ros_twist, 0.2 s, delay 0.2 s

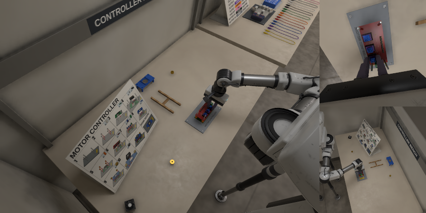R 533 -187 70, 0 0 -100, 98 19 0, 21. Base. Camera 291 412 900, 42 -38 -83, -64 -77 2

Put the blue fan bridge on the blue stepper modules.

twist: {linear: {x: 0.098, y: 0.037, z: 0.147}, angular: {x: -0.01, y: -0.01, z: 0.00}}
gripper: {position: 0.058}
cmd_vel: {linear: {x: 0.000, y: 0.000}, angular: {z: 0.00}}
